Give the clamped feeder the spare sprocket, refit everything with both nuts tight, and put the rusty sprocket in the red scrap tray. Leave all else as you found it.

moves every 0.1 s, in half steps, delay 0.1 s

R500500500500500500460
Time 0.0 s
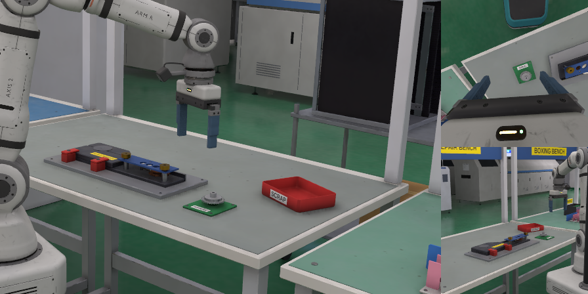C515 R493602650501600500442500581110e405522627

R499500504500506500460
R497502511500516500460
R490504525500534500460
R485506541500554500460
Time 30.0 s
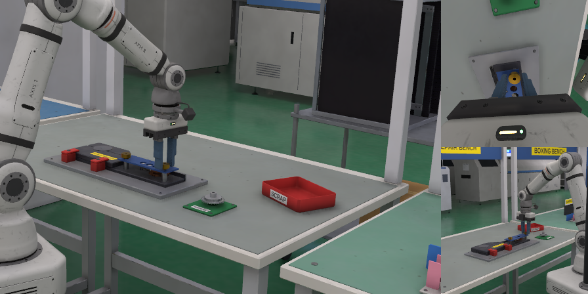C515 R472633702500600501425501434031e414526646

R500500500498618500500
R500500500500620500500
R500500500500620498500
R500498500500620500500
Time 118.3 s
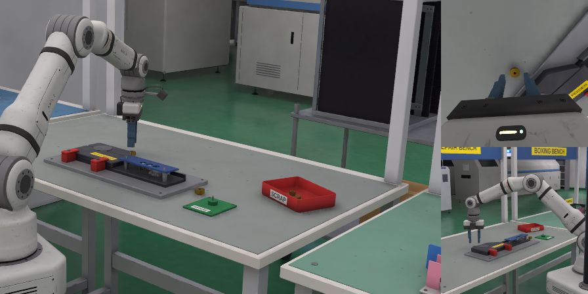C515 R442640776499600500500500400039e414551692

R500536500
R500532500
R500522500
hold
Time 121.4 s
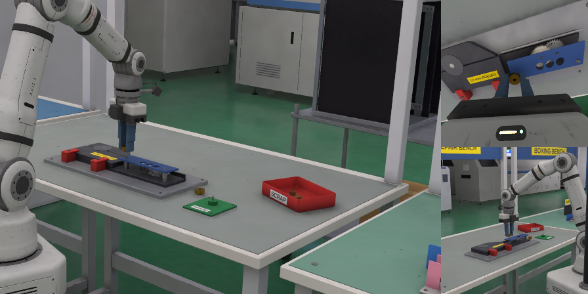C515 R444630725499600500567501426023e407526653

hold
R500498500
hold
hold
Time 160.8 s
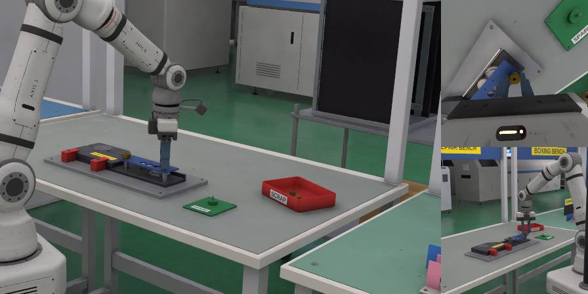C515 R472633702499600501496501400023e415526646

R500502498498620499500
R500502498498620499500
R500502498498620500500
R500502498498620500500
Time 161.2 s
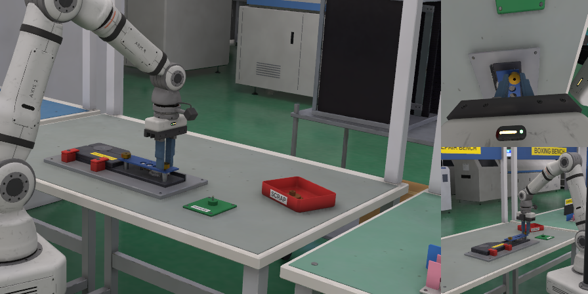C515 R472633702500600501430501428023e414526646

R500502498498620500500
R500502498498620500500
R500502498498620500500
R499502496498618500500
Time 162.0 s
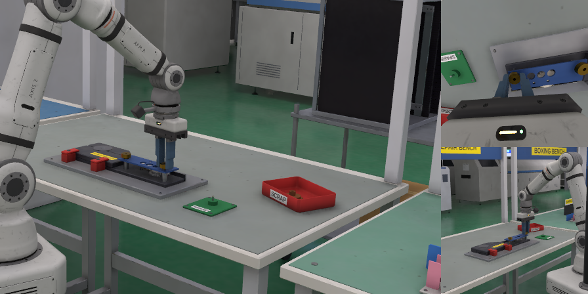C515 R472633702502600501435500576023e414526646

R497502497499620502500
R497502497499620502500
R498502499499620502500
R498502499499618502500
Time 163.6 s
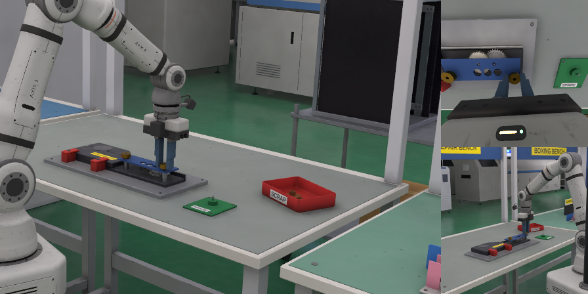C515 R472633702500600500582500443023e415526646

hold
R498502500500498502510
R498502500500498502508
R500500500500500500500
hold
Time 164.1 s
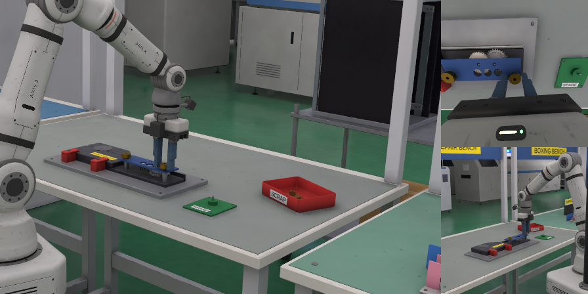C515 R472634702499600500582501443033e415526647

R500498500500484500500
R500500500500456500500
R500500500500426500500
R500500500500402500500
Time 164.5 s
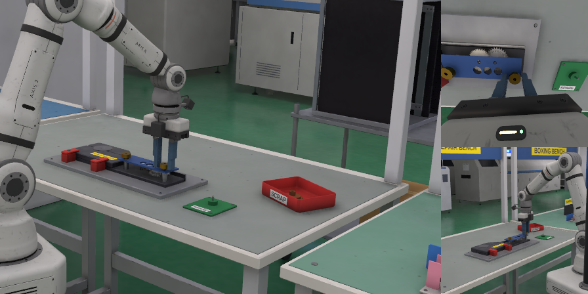C515 R472634702499600500589500454031e415526647

R500500500500386502500
R500500500500382502500
R500498500500380500500
R500498500502380500500
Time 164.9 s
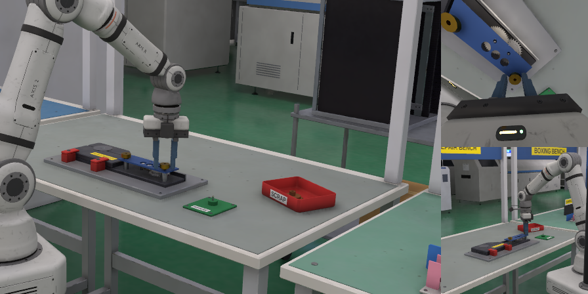C515 R472634702500600499597501526031e415526647

R500500500502380501500
R502500500500382502500
R500500500500382500500
R500500500500380500500
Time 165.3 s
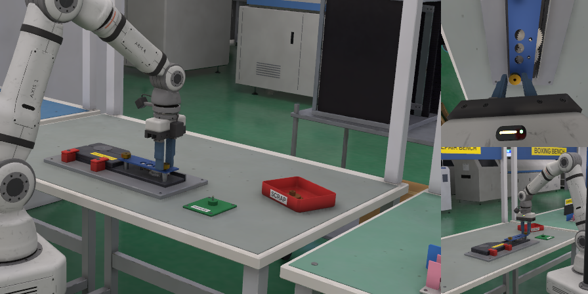C515 R472634702500600500546500589031e415526647

R500500500500380500500
R500500500500382502500
R500500500500382502500
R500498500500380500500
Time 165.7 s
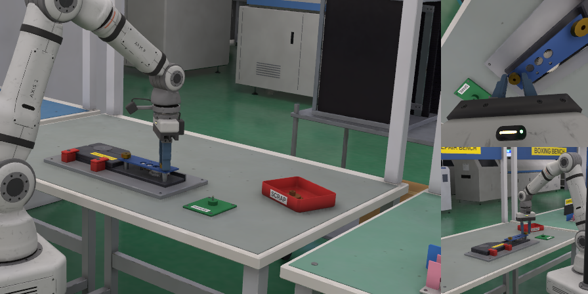C515 R472634702501600500466500594031e414526646

R500500500502380500500
R498498500502380500500
R500500500500382502500
R500500500500382500500
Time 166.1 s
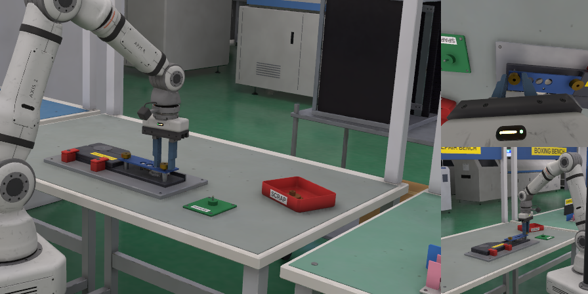C515 R472633702501600501407500538031e414526646

R500500500500380500500
R500498500500380500500
R500498500500380500500
R500500500500382502500
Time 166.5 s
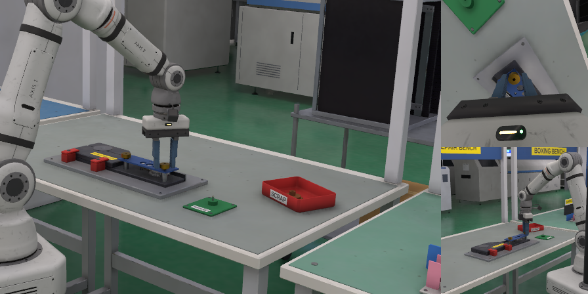C515 R472633702500600501410500457031e414526646

R500500498500382502500
R500500500502380500500
R500500500502390500500
R498498500500408500500
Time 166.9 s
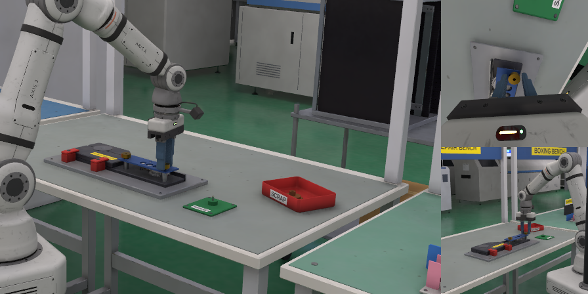C515 R472633702500600501481501402031e415526646

R500500500500436500500
R500500500500468500500
hold
hold
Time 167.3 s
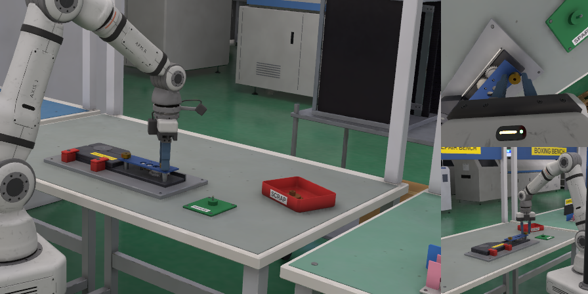C515 R472633702499600500518500402031e415526646

R500500500500500500481
hold
hold
hold
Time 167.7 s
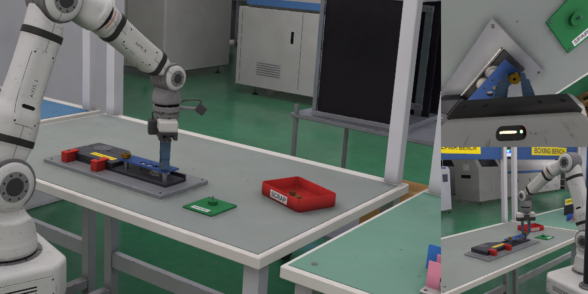C515 R472633702499600500518500402023e415526646

hold
hold
R500498500500516500500
R500500500500544500500
R500500500500574500500
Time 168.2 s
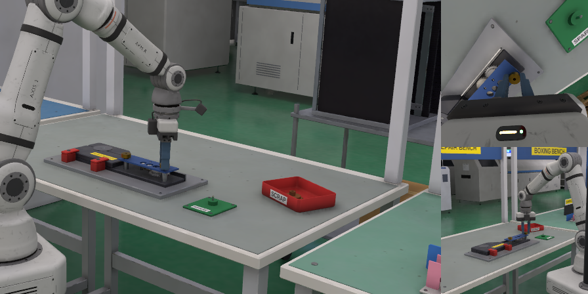C515 R472633702499600500515500401023e415526646

R500500500500598500500
R500500500500612500500
R500500500500618500500
R500500500498620500500
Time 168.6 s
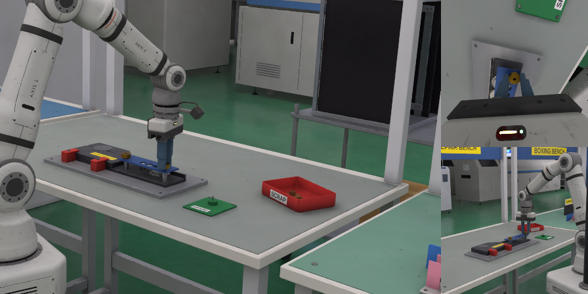C515 R472633702499600501454501411023e415526646

R500500500498620499500
R500500498498620499500
R500500498498620500500
R500500498498620500500
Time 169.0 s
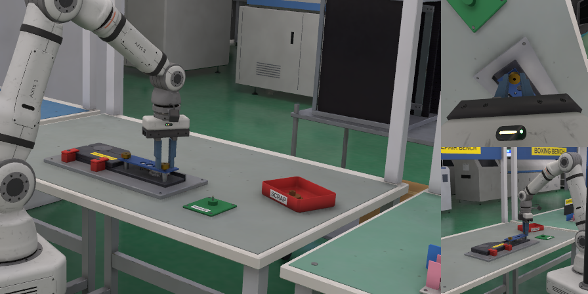C515 R472633702500600501403501474023e414526646

R500500498498618500500
R500500498498618500500
R498500499498620500500
R498500499498620500500
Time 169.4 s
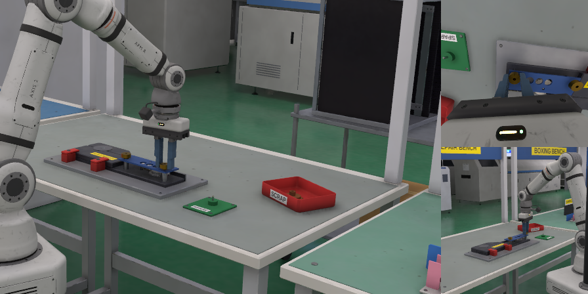C515 R472633702501600501415500553023e414526646

R498500499498620500500
R498500499498620500500
R498500499498620500500
R498500499498618500500
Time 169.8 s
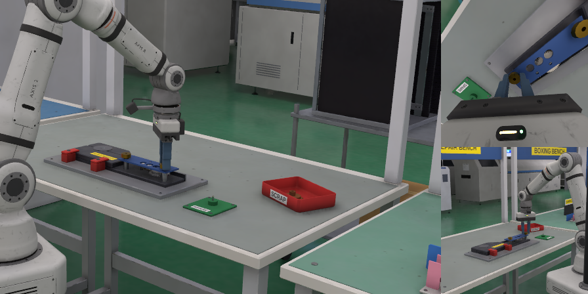C515 R472633702501600500493500600023e414526646

R498500499498618500500
R496500501498620500500
R496500501498620500500
R496500501498620500500
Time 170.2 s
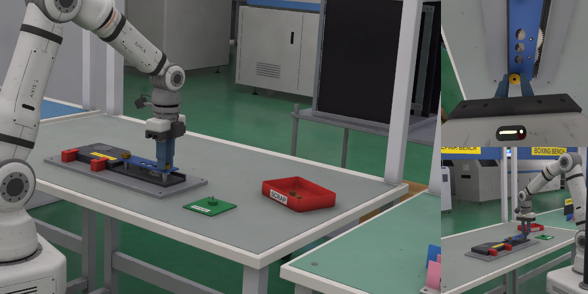C515 R472634702501600500569499572023e414526646

R498500500498618500500
R498500500499618502500
R498500500499620502500
R499498502498610500500
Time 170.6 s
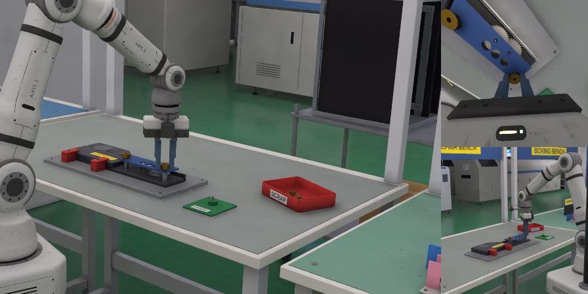C515 R472634702500600500600500498023e415526647

R499500502500594500500
R499500502500564500510
R499498502500532500508
hold
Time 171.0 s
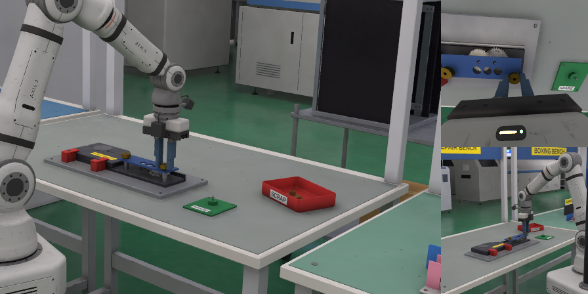C515 R472634702500600500584500446024e415526647

hold
hold
hold
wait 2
R500500500500472500500
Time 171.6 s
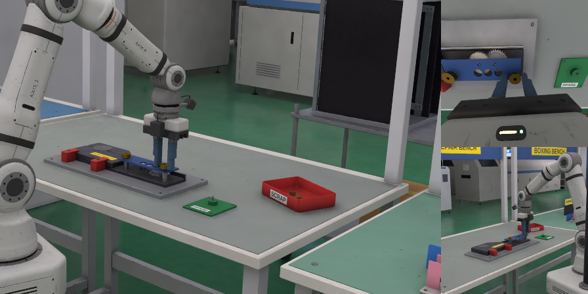C515 R472633702500600500582500443031e415526647

R500500500500440500500
R500500500500410502500
R500500498500394502500
R501500498500384502500
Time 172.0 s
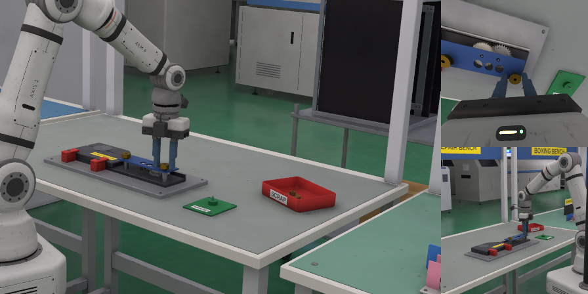C515 R472633702499600499599501485031e415526647

R500500500502380500500
R500500500502380500500
R500500500500380500500
R500500500500382500500
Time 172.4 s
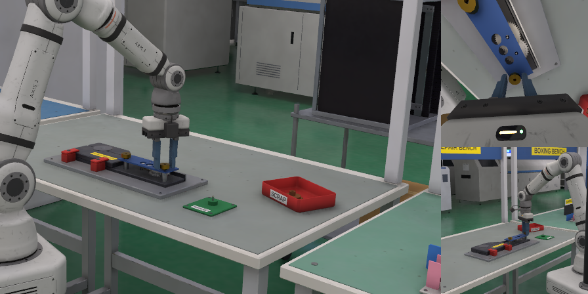C515 R472634702500600500578500563031e414526647

R500500500500382502500
R500498500500380502500
R500500500500380500500
R500500500500380500500
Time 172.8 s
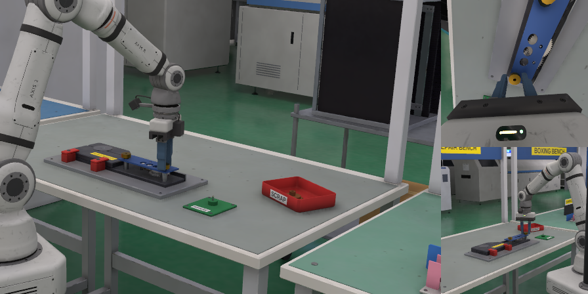C515 R472633702501600500517500599031e415526647

R500500500500382500500
R500500500500382502500
R500500500500380502500
R500500500500380502500
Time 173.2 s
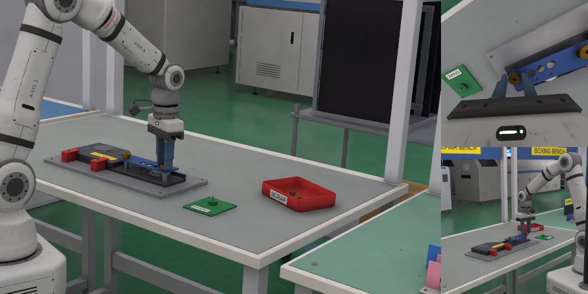C515 R472634702501600500439500579031e414526646

R500500500502380500500
R500500500502382500500
R500498500500382500500
R500498500500380500500
